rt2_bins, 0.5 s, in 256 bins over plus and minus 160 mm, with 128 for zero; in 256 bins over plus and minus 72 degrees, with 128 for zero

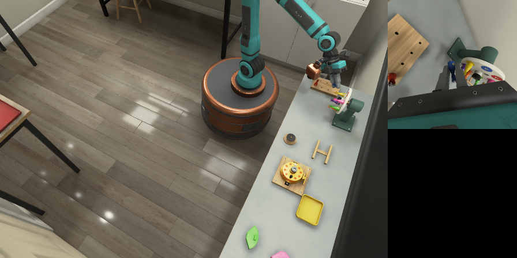R 554 -245 924, 54 -40 -74, 64 -39 67, 15. Base. Camera 330 -1342 1952, -26 46 -85, 89 45 -3

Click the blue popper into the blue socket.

0 130 97 153 177 105 79 255 128 128 128
